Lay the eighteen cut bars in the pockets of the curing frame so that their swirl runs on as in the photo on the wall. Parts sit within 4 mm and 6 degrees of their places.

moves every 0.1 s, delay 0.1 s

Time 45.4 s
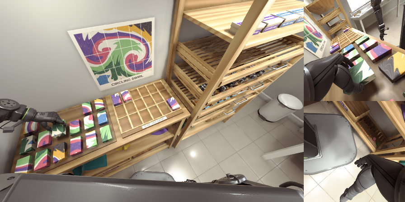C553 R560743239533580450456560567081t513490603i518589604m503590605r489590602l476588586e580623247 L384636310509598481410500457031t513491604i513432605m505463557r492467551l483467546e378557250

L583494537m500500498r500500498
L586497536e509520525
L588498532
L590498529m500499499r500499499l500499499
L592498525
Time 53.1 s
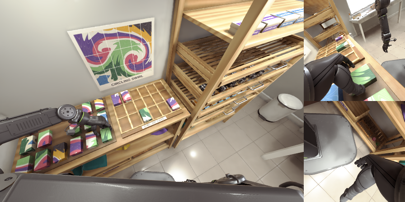C553 R560743238533580450456560567081t513490603i518589604m503590605r489590602l476588586e579623247 L441644307512596475409500458038t513495605i513426605m505463562r492466556l482467550e380566256

L501514499
hold
hold
hold
hold
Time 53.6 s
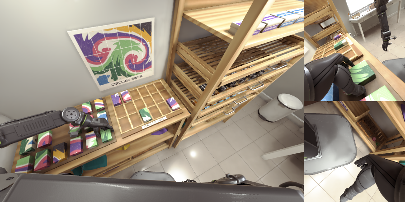C553 R560743238533580450456560567081t513490603i518589604m503590605r489590602l476588586e579623246 L442649307512596475409500458040t512497605i513425605m505463562r492466556l482467550e381569257

Lt500497500i500503500
Lt500495500i500505500
Li500505500
Lt500496500i500505500
Lt500497500i500505500
Lt500501500i500501500
Lt500496500i500505500r500500499
Lt501489499i501511499m500500497r500500498l500500498
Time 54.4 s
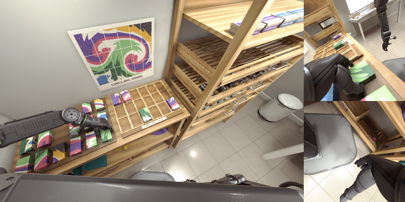C553 R560743238533580450456560567081t513490603i518589604m503590605r489590602l476588586e579623247 L442649307512596475409500458033t512493605i513431605m505463562r492466556l482467550e381569257

L500497499t501484498i501515498r500500497
L500485499l501500498
L502471501t501483498i501516498m500500497r500500498l501500498
L510458510t501484498r500500498
L521455521m500500497r500500498l500500498
